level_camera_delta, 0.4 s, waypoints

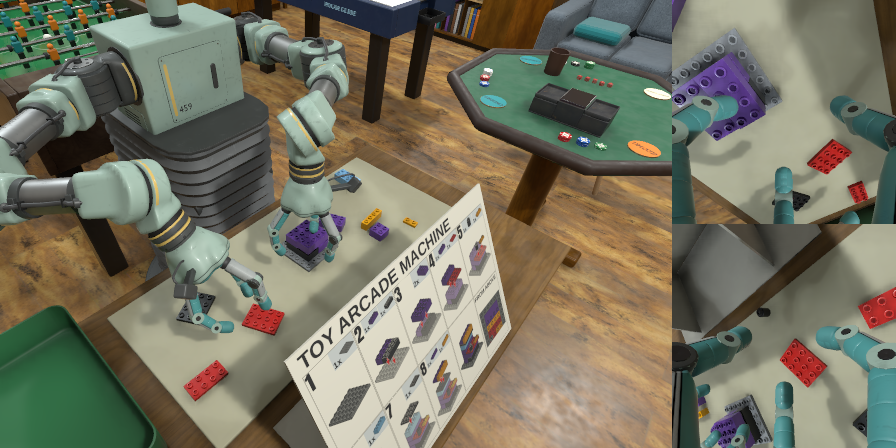R -118 540 371, 55 82 -17, -78 58 24, 63, tips 0 -39 147, 34 20 147, -34 20 147. L -28 568 535, 2 99 -12, 77 -9 -63, 88, tips 0 52 146, 45 -26 147, -45 -26 146. Base. Camera 656, 3 69 72, 100 -5 0

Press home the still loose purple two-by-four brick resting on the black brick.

R500499501500500500501t500500500i500500500m500500500 L499527496502500503501t500500500i500500500m500500500 B500500500
